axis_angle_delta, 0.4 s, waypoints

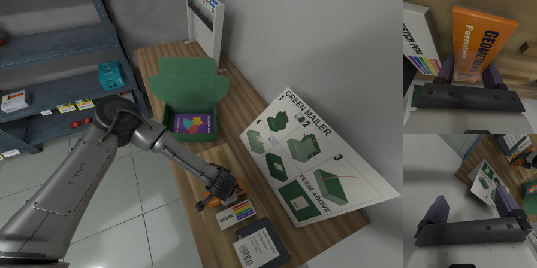R 290 -409 497, 0 0 -100, 0 100 0, 94. L 395 -43 30, 15 -21 -97, 81 59 0, 57. Base. Head 14 57. Camera 228 17 667, 53 13 -84, 24 -97 0

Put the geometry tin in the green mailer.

right position: 0.0 0.0 0.0
left position: 0.0 0.1 3.1; gripper: 4.7
base: 0.0 0.0 0.0
